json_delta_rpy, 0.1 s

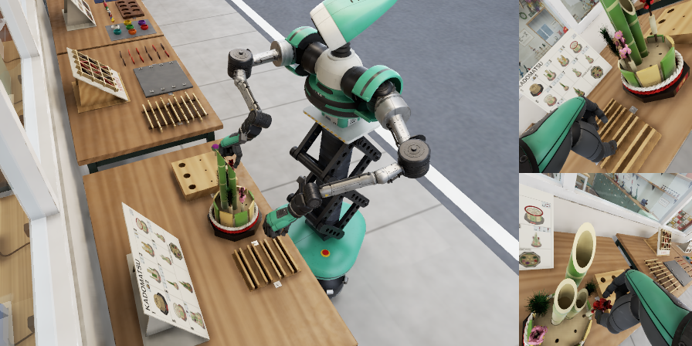R 534 12 248, 10 10 -99, 56 -83 -3, 14, tips 15 27 124, 15 68 125, 6 45 63, -10 43 56, -22 42 51. L 527 288 124, 1 -1 -100, -86 51 -1, 21, tips 15 -22 125, 16 -72 125, 6 -43 74, -10 -40 66, -22 -39 60. Base. Camera 1095 1007 1241, -42 -61 -67, -82 57 0

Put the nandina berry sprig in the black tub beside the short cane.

{"right": {"position": {"x": 0.0, "y": 0.4, "z": -3.6}, "grip": 0.00}}
